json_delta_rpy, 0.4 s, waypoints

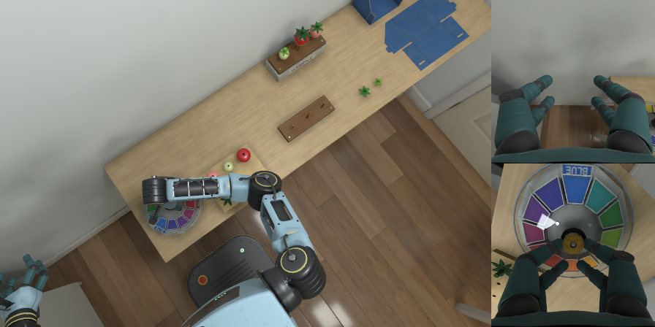R 446 -49 71, 0 0 -100, 84 55 0, 24, tips 19 -19 131, 19 21 131, -19 13 129, -19 -15 130. L 470 329 323, 82 0 -58, 0 -100 0, 58, tips 19 37 131, 19 -37 131, -19 -37 131, -19 37 131. Base. Camera 226 -184 1213, 15 -12 -98, -59 -81 1

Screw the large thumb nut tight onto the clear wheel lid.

{"right": {"position": {"x": -17.4, "y": -1.7, "z": 0.3}, "rotation": {"roll": -0.1, "pitch": 0.1, "yaw": -58.7}, "grip": 0.08, "thumb": {"thumb_x": 0.0, "thumb_y": 2.9, "thumb_z": -1.0}, "index": {"index_x": 0.0, "index_y": -3.1, "index_z": -1.0}, "middle": {"middle_x": 0.0, "middle_y": 2.7, "middle_z": 1.0}, "ring": {"ring_x": 0.0, "ring_y": -2.0, "ring_z": 1.0}}, "left": {"position": {"x": -0.1, "y": -0.3, "z": -0.1}, "rotation": {"roll": 0.1, "pitch": 0.0, "yaw": 0.0}, "thumb": {"thumb_x": 0.0, "thumb_y": 0.2, "thumb_z": 0.0}, "index": {"index_x": 0.0, "index_y": 0.5, "index_z": 0.0}, "middle": {"middle_x": 0.0, "middle_y": -0.6, "middle_z": -0.7}, "ring": {"ring_x": 0.0, "ring_y": 0.6, "ring_z": -0.6}}, "base": {"forward": 0.0, "left": -0.1, "turn_left": 0.0}}
